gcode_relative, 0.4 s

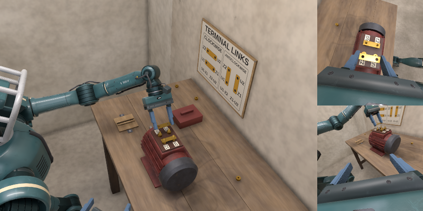R 297 -291 229, 57 75 -34, 81 -58 7, 110. L 598 -28 229, -1 -61 -79, -100 0 0, 59. Base. Camera 225 -825 1074, 31 70 -65, 92 -40 0

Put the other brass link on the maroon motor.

T2 G91 G1 X-0.9 Y-7.8 Z-4.1 A0.0 B0.0 C0.0 S48.9
